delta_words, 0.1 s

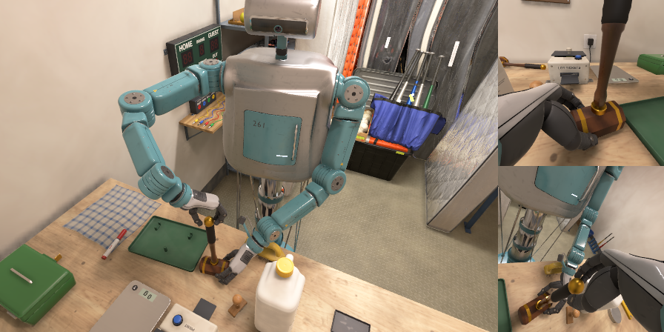R -117 642 518, 0 100 0, 97 0 22, 32, tips 15 23 124, 24 70 126, 7 70 125. L -90 896 512, -65 74 16, 24 0 97, 49, tips 15 -13 124, 21 -77 125, 4 -78 125. Base. Camera 1829, 0 64 77, 100 -1 0

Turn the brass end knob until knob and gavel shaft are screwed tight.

R right 1 ccw 28 close 1t500500500i499499500m500499500 L right 1 down 2 tipaway 0 close 15t502464491i500524494m500514497 B500500500
